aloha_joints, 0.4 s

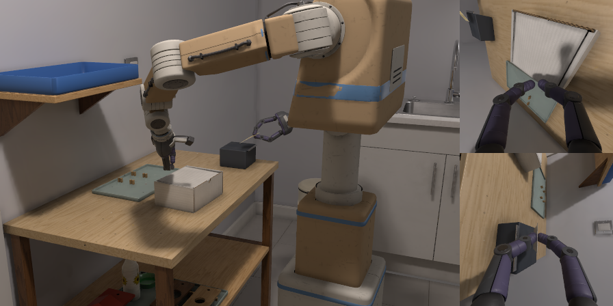R joints 30 68 -88 70 30 34 85, 430 -420 133, 73 58 -36, 43 3 90, 0, tips 0 -5 145, 0 7 146. L joints 77 20 -111 68 -24 11 72, 506 58 139, 22 -61 -77, -26 72 -64, 4, tips 0 11 146, 0 -10 146. Torso joints 649. Base. Camera -294 1259 574, 43 -86 -27, -89 -45 0
[1.346, 0.351, -1.932, 1.194, -0.422, 0.191, 1.263, 0.03, 0.000, 0.011, 0.146, 0.000, -0.010, 0.146, 0.515, 1.178, -1.528, 1.229, 0.529, 0.586, 1.484, 0.00, 0.000, -0.005, 0.145, 0.000, 0.007, 0.146, 0.649, 0.000, 0.000, 0.000]

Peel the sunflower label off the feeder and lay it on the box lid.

[1.346, 0.351, -1.932, 1.194, -0.422, 0.190, 1.264, 0.04, 0.000, 0.011, 0.146, 0.000, -0.010, 0.146, 0.572, 1.160, -1.548, 1.555, 0.414, 0.256, 1.341, 0.00, 0.000, 0.002, 0.142, 0.000, -0.005, 0.141, 0.649, 0.000, 0.000, 0.000]
